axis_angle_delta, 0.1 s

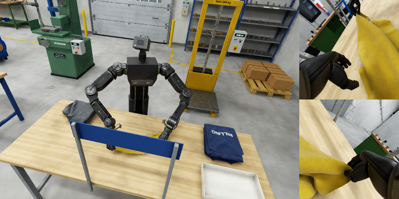R 598 -261 84, 5 0 -100, 100 8 5, 1, tips 14 36 103, 17 51 105, 3 49 104, -11 45 102, -23 46 92. L 584 116 88, -3 4 -100, -62 78 5, 48, tips 13 -9 105, 18 -69 106, 3 -69 105, -10 -70 102, -23 -72 92. Base. Camera 1445 -180 1155, -80 16 -58, 14 99 7

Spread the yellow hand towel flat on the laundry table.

right gripper: 0.0; thumb: 0.1 1.6 -0.7; index: 0.0 -1.2 -0.5; middle: 0.0 -0.4 -0.2; ring: 0.0 0.0 0.0; little: 0.0 0.0 0.0
left position: 0.4 -1.4 -2.6; rotation: -0.09 -0.07 -0.99 5.5; gripper: 4.8; thumb: 0.0 0.0 0.0; index: 0.0 0.0 0.0; middle: 0.0 0.0 0.0; ring: 0.0 0.0 0.0; little: 0.0 -0.1 0.0
base: 0.0 0.0 0.0
